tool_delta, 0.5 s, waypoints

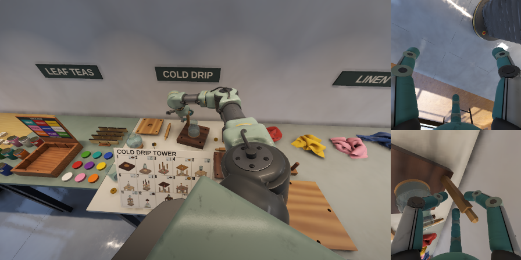R -60 548 729, 19 83 53, 27 -56 78, 37, tips 0 -27 147, 23 13 147, -23 13 147. L -355 324 -495, 0 100 0, 55 0 84, 142, tips 0 82 147, 71 -41 147, -71 -41 147. Base. Head -57 43. Camera 697, 0 69 73, 100 0 0

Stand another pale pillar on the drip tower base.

R474501399495498436499t500500500i500500500m499500500 L500500500500500500500 B500500500
